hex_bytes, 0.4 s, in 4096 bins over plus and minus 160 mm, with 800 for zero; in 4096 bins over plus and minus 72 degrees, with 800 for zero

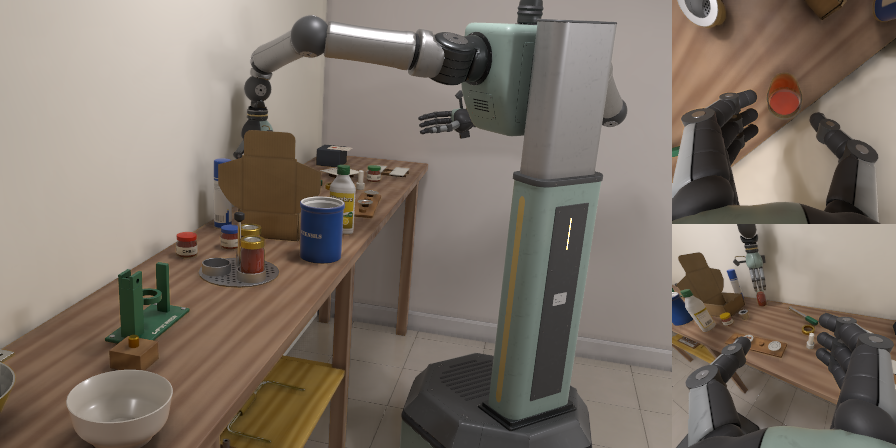R 314 366 2285, -96 20 -19, -19 -1 98, 78, tips 0 -49 145, 23 47 146, 0 47 147, -23 47 146. L -211 472 2044, 0 100 0, -91 0 -42, 61, tips 0 40 145, 23 -39 146, 0 -39 147, -23 -39 146. Base. Camera 590, 1 29 96, 100 -4 0

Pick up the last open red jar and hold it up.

8008008008008008006018008008008008008008008008008008008008217EC8EA80080080083A800800800800800800800800800800800800800800800
